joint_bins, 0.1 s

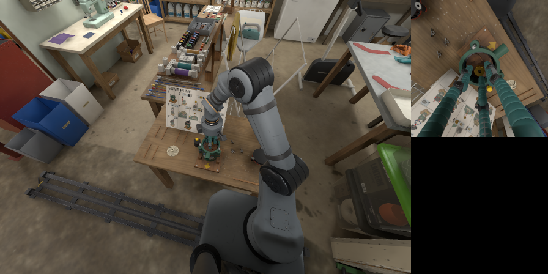R joints 1 -52 39 114 -8 32 -49, 430 265 186, 0 -1 -100, -100 -5 0, 35. Torso joints 914. Base. Head 15 57. Camera 8 186 914, 52 14 -84, 25 -97 0

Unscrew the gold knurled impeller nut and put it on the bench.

125 131 127 130 127 126 174 70 128 128 128 128 128 128
